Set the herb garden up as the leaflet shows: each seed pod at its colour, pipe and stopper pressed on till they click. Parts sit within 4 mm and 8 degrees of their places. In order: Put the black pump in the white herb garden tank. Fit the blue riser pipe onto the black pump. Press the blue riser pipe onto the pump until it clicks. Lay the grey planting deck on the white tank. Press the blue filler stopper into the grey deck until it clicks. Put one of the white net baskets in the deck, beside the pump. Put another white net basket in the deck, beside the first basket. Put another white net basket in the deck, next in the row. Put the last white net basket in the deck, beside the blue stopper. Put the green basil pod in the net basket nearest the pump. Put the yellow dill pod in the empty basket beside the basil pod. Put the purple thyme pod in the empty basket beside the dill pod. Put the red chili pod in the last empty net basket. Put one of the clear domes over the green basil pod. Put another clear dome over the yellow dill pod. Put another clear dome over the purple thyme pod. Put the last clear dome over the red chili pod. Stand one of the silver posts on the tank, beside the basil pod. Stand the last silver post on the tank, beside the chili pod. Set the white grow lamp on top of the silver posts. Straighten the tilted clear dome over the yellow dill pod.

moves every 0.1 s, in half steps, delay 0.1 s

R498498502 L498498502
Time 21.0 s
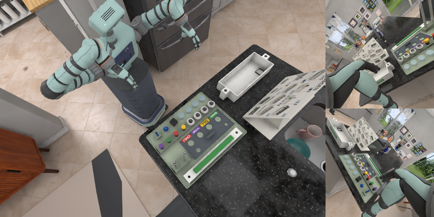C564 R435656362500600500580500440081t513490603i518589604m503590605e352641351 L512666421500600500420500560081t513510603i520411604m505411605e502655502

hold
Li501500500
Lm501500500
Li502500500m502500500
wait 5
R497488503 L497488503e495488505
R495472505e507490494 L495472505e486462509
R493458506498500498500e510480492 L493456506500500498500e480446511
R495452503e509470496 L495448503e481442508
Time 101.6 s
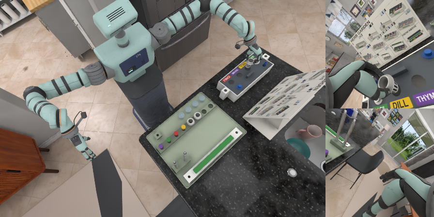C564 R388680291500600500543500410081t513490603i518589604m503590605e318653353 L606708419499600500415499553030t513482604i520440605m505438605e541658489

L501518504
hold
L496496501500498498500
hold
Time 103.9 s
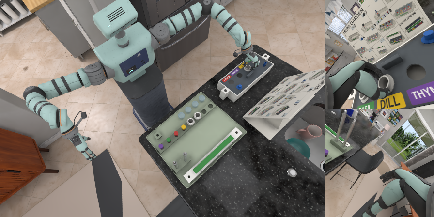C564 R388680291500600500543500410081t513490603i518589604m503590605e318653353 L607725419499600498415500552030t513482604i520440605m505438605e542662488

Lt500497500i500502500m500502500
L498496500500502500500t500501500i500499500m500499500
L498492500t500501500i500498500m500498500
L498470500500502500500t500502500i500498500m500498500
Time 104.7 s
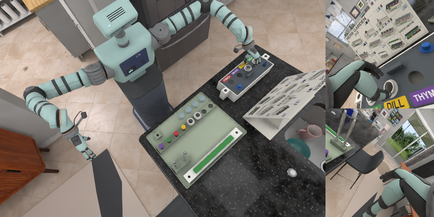C564 R388680291500600500543500410081t513490603i518589604m503590605e318653353 L605715417500600498417501556042t512487605i520434606m505433606e541660490

L426494440500514500500e503494487
L420504433500514500500e506496480
L418508434500514500500e509500476
L419508436500514500500
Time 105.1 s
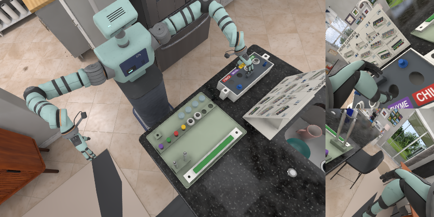C564 R388680291500600500543500410081t513490603i518589604m503590605e318653353 L589714404500600498423501564051t512492605i520429606m505428606e542658488

L419508436500514500500
L417510438500514502500
L417508436500516502500
L418508434500516500500
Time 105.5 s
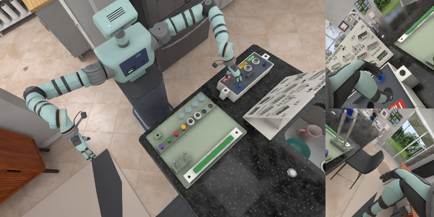C564 R388680291500600500543500410081t513490603i518589604m503590605e318653353 L571716389499600499430501572051t512492605i520429606m505428606e544659481

L421508435500514500500
L419508436500514500500
L419508436500514500500e506504431
L419508436500514500500
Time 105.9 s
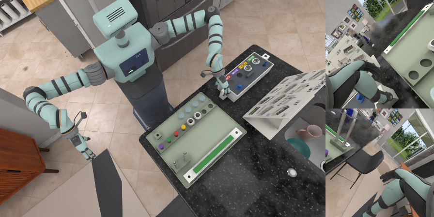C564 R388680291500600500543500410081t513490603i518589604m503590605e318653353 L553719374500600499439500579051t512492605i520429606m505428606e547662468

L419506436500514500500
L419508436500514500500
L419508438500514500500
L423508439500514500500
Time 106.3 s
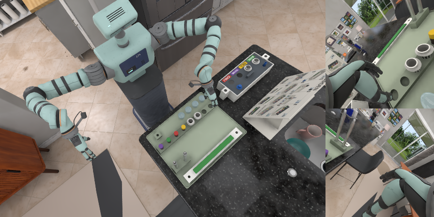C564 R388680291500600500543500410081t513490603i518589604m503590605e318653353 L535721358500600500448500585051t512492605i520429606m505428606e547664451

L429506444500514500500
L444504459500510500500
L462502474498506500500
L481500488
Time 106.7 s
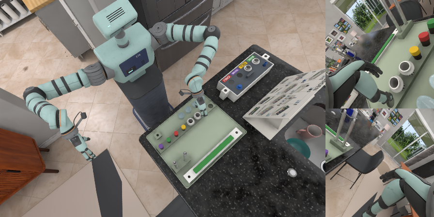C564 R388680291500600500543500410081t513490603i518589604m503590605e318653353 L521723347500600501455499589051t512492605i520429606m505428606e544666435

hold
hold
hold
hold
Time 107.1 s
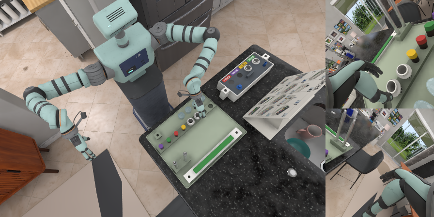C564 R388680291500600500543500410081t513490603i518589604m503590605e318653353 L520723345500600500456500590051t512492605i520429606m505428606e543667433

hold
hold
L503498503
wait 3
L501512504t500494500i500504500m500505500
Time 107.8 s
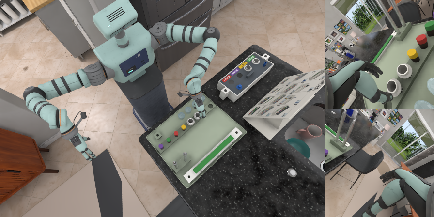C564 R388680291500600500543500410081t513490603i518589604m503590605e318653353 L520723346500600500456500590051t512492605i520429606m505428606e543667433

L500526502
L500532502t500494500i500504500m500505500
L503532503t500496500i500505500m500505500
L501526504t500496500i500505500m500506500
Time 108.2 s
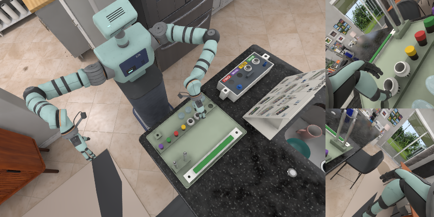C564 R388680291500600500543500410081t513490603i518589604m503590605e318653353 L520729345500600500456500590042t512487605i520433606m505433606e543670433

L498518502t500496500i500506500m500506500
L500506502t500496500i500506500m500506500
L501500504t500496500i500506500m500506500
Lt500501500i500502500m500506500
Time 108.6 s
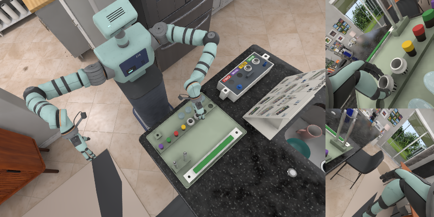C564 R388680291500600500543500410081t513490603i518589604m503590605e318653353 L520733345500600500456500590031t512483605i520439606m505440606e543673432

Lt500499500i500502500m500501500
Lt501493499i499504499m500501499
Lt501488498i499506499m500502499
Lt501487497i499507498m500504498
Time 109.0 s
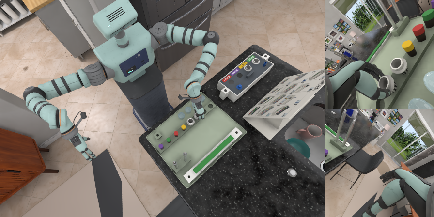C564 R388680291500600500543500410081t513490603i518589604m503590605e318653353 L520733345500600500456500590029t512484605i520441606m505443605e543673432

hold
L500498502i499509498m500505499
L500494502t501488498m500505499
L500474502e498480498
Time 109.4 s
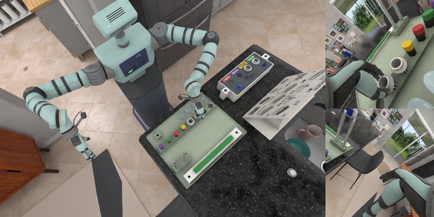C564 R388680291500600500543500410081t513490603i518589604m503590605e318653353 L520733346500600500456500590028t512482604i520440606m505443605e543673432

L501452504
L509438512
R499496504 L524436524
L546446541500502500500
